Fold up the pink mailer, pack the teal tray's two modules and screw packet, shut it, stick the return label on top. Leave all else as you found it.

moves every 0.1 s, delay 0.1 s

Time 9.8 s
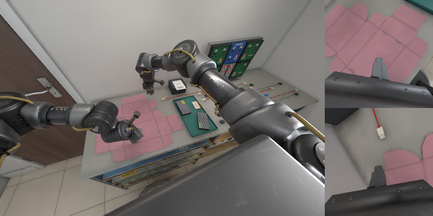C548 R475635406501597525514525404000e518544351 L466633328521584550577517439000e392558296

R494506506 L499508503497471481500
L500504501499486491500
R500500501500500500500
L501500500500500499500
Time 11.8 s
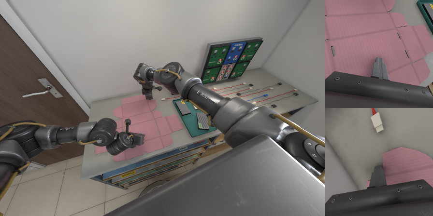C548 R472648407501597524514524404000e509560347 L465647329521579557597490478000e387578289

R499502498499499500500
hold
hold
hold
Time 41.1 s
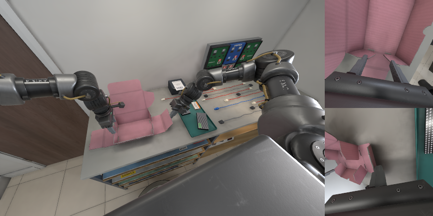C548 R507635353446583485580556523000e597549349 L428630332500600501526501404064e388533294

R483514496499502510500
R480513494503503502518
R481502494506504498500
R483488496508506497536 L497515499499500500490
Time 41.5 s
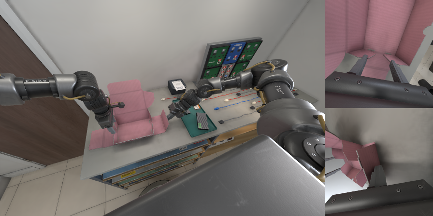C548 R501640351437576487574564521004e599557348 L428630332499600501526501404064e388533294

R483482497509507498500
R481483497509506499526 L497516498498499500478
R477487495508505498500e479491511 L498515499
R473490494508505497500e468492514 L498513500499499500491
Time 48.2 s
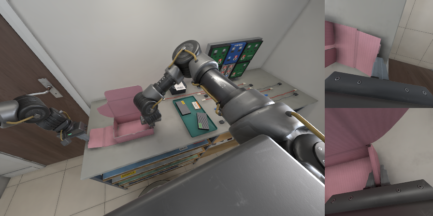C548 R477645353488589544596500527010e521544353 L391642320520598506407521471000e357544266

L518482507506500480500
L520490508506500480500
L520499508506500479500
L518507507506500480500
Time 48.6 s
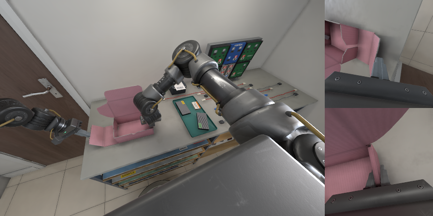C548 R477645353488589545596500527010e521544353 L397635322545588514416547474000e352547257

L516511506506500483500
L517513505505498492500
L520512505504497500518
L519501505504495505500
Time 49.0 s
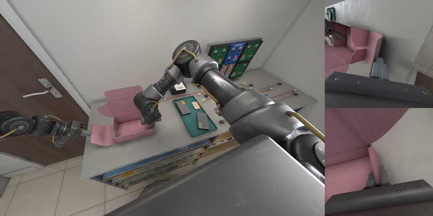C548 R477645353487589545596500527010e522544353 L404638324562576521428565478000e350556254

L515489505505494506534e497491496
L515483505506494506500
L517483506507494505522
L521486508506494506500
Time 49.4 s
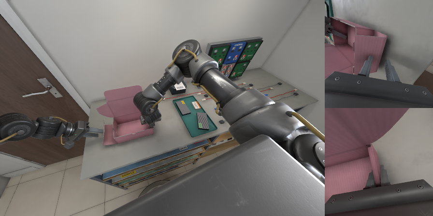C548 R477644353487589545596500528010e521544353 L410635325554578531425561477035e349554252

L525491509506495506500
L530495511505496507500
L533498512504496509494
L534500512502497511500
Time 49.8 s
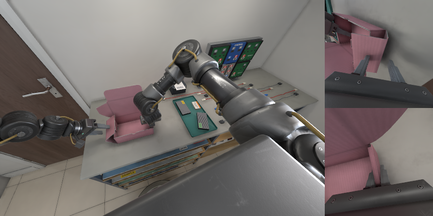C548 R477644353487589545596500528010e521544353 L419630328545579541421557476052e351553256

L530502511500498513500
L519506510499498516500
L507511509498498519500e536484544
L500517510499498520500e538488541
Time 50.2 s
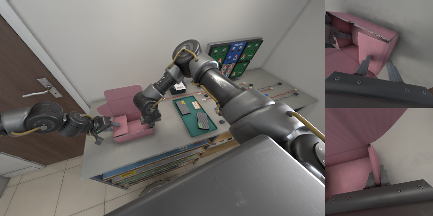C548 R476644353487589545596500528010e521544353 L431631332528585544413542474046e361550272

L496522511499498521492e542493541
L495522512499498520500e543497536
L494518512499499518492
L493516511499500516494
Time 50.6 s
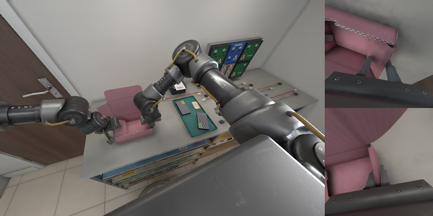C548 R476645353487589545596500527010e521544353 L430638336503590543406517471039e377546288

L494515510500500512490
L493510508501500507481
L491503505503500503474
L491499504503500501500
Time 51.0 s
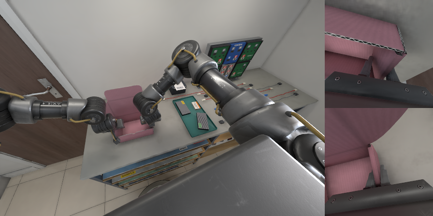C548 R476645353488589545596500527010e520544353 L428643339487589543404500471032e387547294

L491499503503499501490
L494500503501499502492
L498499504500499501495
L498499503500499501495
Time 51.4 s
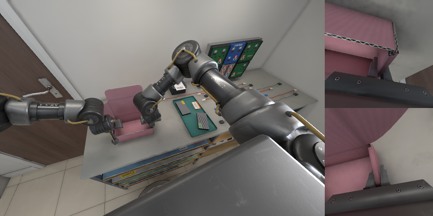C548 R477645353488589545597500526010e521544353 L426642339486587546404500471009e386547294

L498500503500499500495
hold
hold
hold
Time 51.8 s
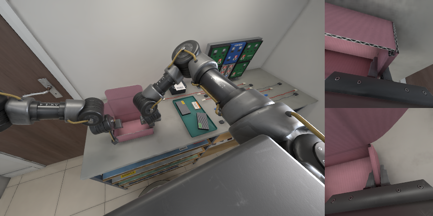C548 R477645353488588545597500526010e520544353 L426642340486587546404500471009e385547294

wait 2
L498507503501499500507
L498513503
L498519503501499501500
L497524504501499501500
L497519503501499500507
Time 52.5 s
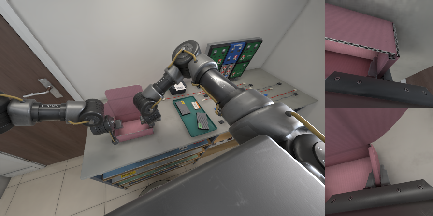C548 R476645354488588545597500526010e520544353 L426644340486587547404500471010e385549294

hold
hold
hold
hold
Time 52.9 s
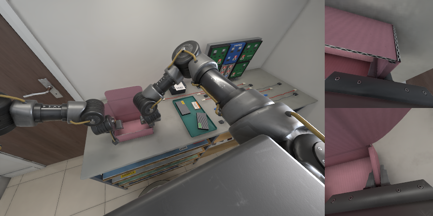C548 R476645354488588545597500526010e520544353 L426645340487588545404500471010e385550294

hold
L497509505505499501490
L497504505505499502514
L497503505
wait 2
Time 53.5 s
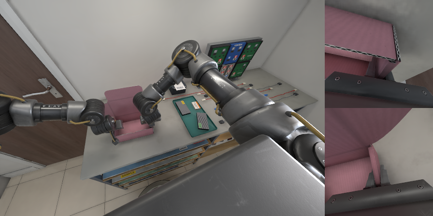C548 R477645353488588545597500526010e520544353 L426644340486588546404500471023e386549294

L499502502502499500500
L501486494498494496500e499486499
L504466485494489491500e497469497
L505452480492486489500e491459491
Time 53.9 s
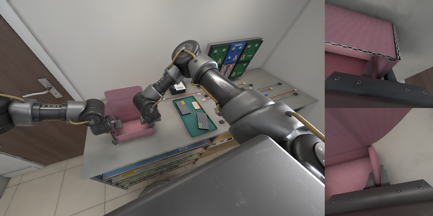C548 R477644353488588545596500526010e521544352 L426642339486588545405501468024e386548293

L502453479491484488500e488461487
L493466487490479486500
L483480495489473483500
L477489500488470482500
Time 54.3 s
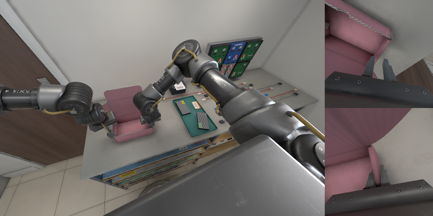C548 R476644353487588545596500527010e521544353 L426625331492594532416511447024e381533289

L475491501489471482500
L475491502489471482500
L475491503490471482476
L476492507490470482500
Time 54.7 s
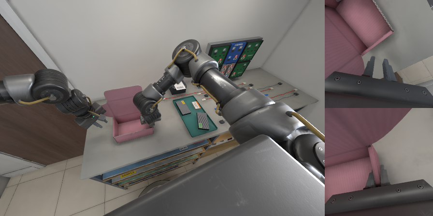C548 R476644353487589545596500527010e521543353 L417620331507598517448518416024e370534280

L476492513491470482500
L477492527493471482500
L478492539496471482500
L483493544496472483500e504511507
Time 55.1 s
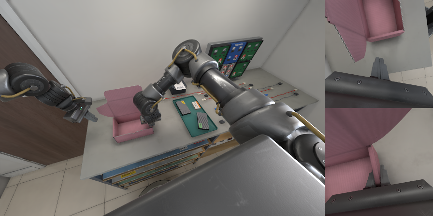C548 R476644353487589545596500527010e521544353 L407616336526596512491515401000e364538274

L491494541495475485507e510507513
L511497527492484488500
L528500511491493490522
L531501495495499489500
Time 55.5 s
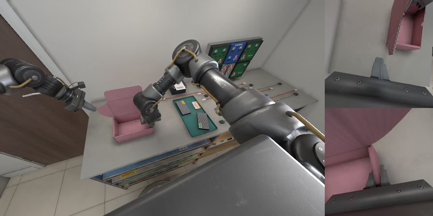C548 R477644353487589545596500527010e521544353 L404614351541590516527505404004e368541279

L521501486500500487518
L515502487503500487500
L512501495503500489515
L513499501503500490500
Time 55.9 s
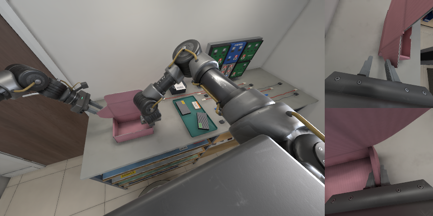C548 R477644353487588545596500528010e522544353 L413614347555582514528498404036e365547276

L515498503503500489509
L521496503504500486500
L526494503505500483496
L527492507506500481500
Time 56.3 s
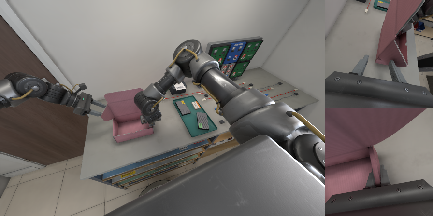C548 R476644353486588544596501528010e522544353 L419613347567572518528498404058e362554273

L524493511505499481486
L519495515504499484500
L515498516503499488470
L511500510503500493500
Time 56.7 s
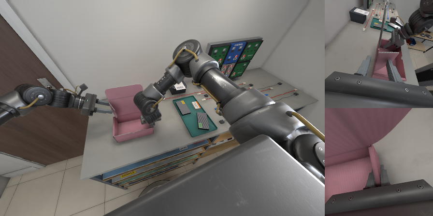C548 R477644353487589545596500527010e521544353 L429610351582553522527498404044e362564272

L507501502503500498470
L504501498
L501501500501499500500
hold
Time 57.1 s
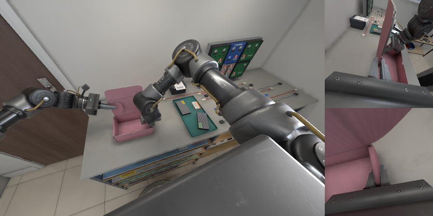C548 R477644353487588545596500527010e521544353 L432610352585547523527500404006e363567272

hold
hold
R500504503504500501490
R500502503504500501514
R499501503
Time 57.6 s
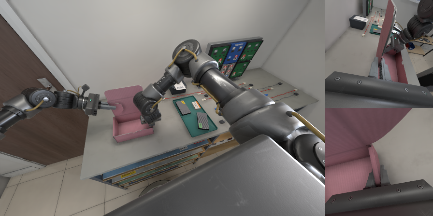C548 R477644353488588545596500527010e521543353 L432610352585547523526500404006e363567272

hold
hold
R500500500502501501500
R503483493496506502500
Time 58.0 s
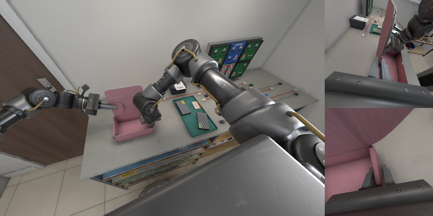C548 R477644353487588547596500527024e521543352 L432610352585547523526500404006e363567272

R506463484490512504500
R513450481487515505500
R521453482486514504500e535458503
R538467493487511501500
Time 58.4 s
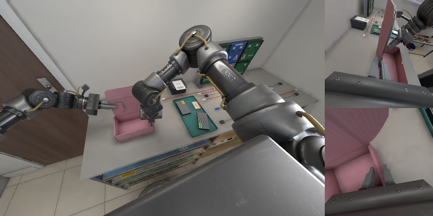C548 R480630348489593536599507511024e526534353 L432610352585547525528500404006e363567271

R555482504488507499540
R565494510489505498540 L501500501
R569499510490504498540
R568504506491504498540e575504497
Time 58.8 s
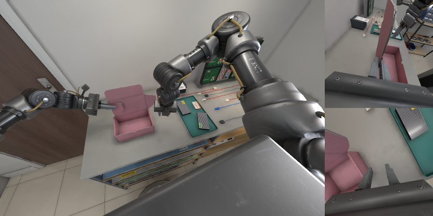C548 R502623349494597522600507500044e550526355 L432610352585547524528500404006e363567271

R566508504492504498529e573507492
R564511504492504498500e571511487
R566512504493504498500e571515482
R567512505493504498500e568515477
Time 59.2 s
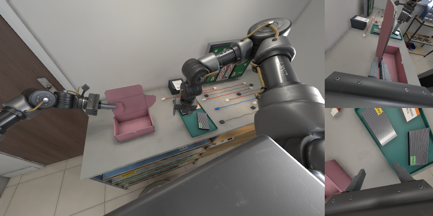C548 R528626351497599511600504494080e580528353 L432610352585547525528500404006e363567271

R567511504493503498500e564514472
R564511504494503498500e557514470
R559510503495503498500e550513470
R538506503497502499500e530508480
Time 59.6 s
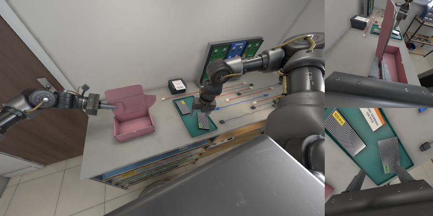C548 R555631353499600502599501489080e606535342 L432610352585547524528500404006e363567271

R517503501498501499500
R503501501
hold
hold
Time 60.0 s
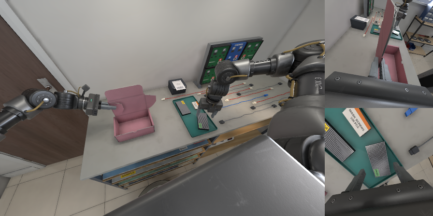C548 R562632354500600500599500488080e614537337 L432610352585547524528500404006e363567271

hold
hold
hold
hold
R500499499
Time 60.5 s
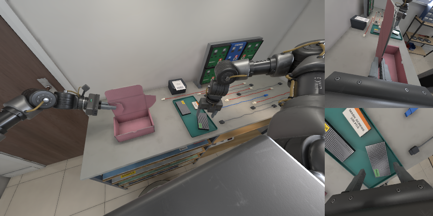C548 R562632354500600500599500488080e614537337 L432610352585547524528500404006e363567271

R500499499
R500499499
hold
hold
R500514500
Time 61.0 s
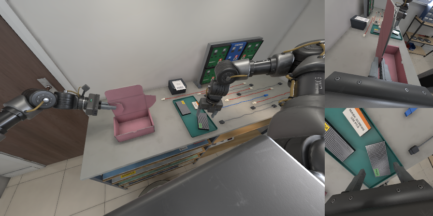C548 R562632354500600500599500488080e614537337 L432610352585547524528500404006e363568271

R501528500e500521503
R502533499500499500500e500523503
R501528500
R500519500
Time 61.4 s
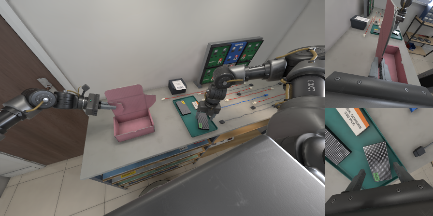C548 R562640353500600500599500488080e613543338 L432610352585547524528500404006e363567271

R499512500
R500505500
R500502500
hold
